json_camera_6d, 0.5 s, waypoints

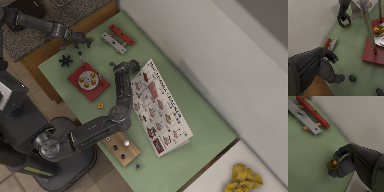R -70 -151 1665, -5 33 94, 62 -73 29, 35, tips 13 15 105, 20 65 106, 5 62 105, -9 34 56, -18 32 50. L -344 -278 1646, -4 32 95, -98 18 -10, 45, tips 13 -11 104, 20 -68 105, 5 -68 105, -8 -34 56, -18 -32 50. Base. Camera 1550, 4 -33 -94
{"right": {"position": [-0.070, -0.151, 1.665], "rotation": [-0.783, -0.599, 0.165, 0.620, -0.731, 0.287], "gripper": 0.035, "thumb": [0.013, 0.015, 0.105], "index": [0.020, 0.065, 0.106], "middle": [0.005, 0.062, 0.105], "ring": [-0.009, 0.034, 0.056], "little": [-0.018, 0.032, 0.050]}, "left": {"position": [-0.344, -0.278, 1.646], "rotation": [0.201, 0.929, -0.309, -0.979, 0.178, -0.101], "gripper": 0.045, "thumb": [0.013, -0.011, 0.104], "index": [0.020, -0.068, 0.105], "middle": [0.005, -0.068, 0.105], "ring": [-0.008, -0.034, 0.056], "little": [-0.018, -0.032, 0.050]}, "base": [0.000, 0.000, 0.000]}

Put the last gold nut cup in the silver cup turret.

{"right": {"position": [-0.070, -0.150, 1.666], "rotation": [-0.785, -0.598, 0.163, 0.618, -0.733, 0.286], "gripper": 0.018, "thumb": [0.013, 0.023, 0.105], "index": [0.020, 0.053, 0.106], "middle": [0.005, 0.052, 0.105], "ring": [-0.009, 0.034, 0.055], "little": [-0.018, 0.032, 0.050]}, "left": {"position": [-0.344, -0.278, 1.646], "rotation": [0.197, 0.934, -0.300, -0.980, 0.174, -0.100], "gripper": 0.046, "thumb": [0.013, -0.011, 0.104], "index": [0.020, -0.068, 0.105], "middle": [0.005, -0.067, 0.105], "ring": [-0.008, -0.034, 0.056], "little": [-0.017, -0.033, 0.049]}, "base": [0.000, 0.000, 0.000]}
